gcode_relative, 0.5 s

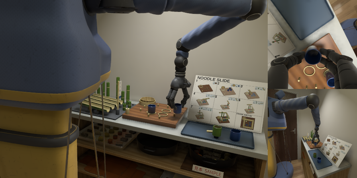R 620 -457 910, -1 -1 -100, -67 74 0, 41, tips 0 -32 176, 15 32 178, -15 31 178. Base. Camera -751 -500 1341, 94 22 -24, 23 -97 3

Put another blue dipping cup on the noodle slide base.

G91 G1 X19.5 Y78.1 Z-4.0 A0.0 B-0.1 C6.3 S26.2
M100 (base) 0.0 -0.1 -0.1
